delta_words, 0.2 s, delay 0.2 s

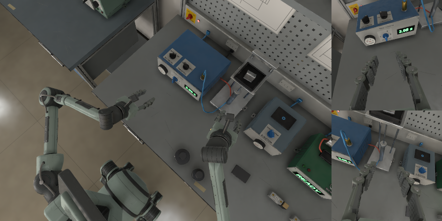R 235 774 206, 42 67 61, 82 0 -57, 52. L -96 875 336, 52 62 59, 73 3 -68, 44. Camera 1061, -1 96 30, 100 1 0

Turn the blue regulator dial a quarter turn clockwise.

done
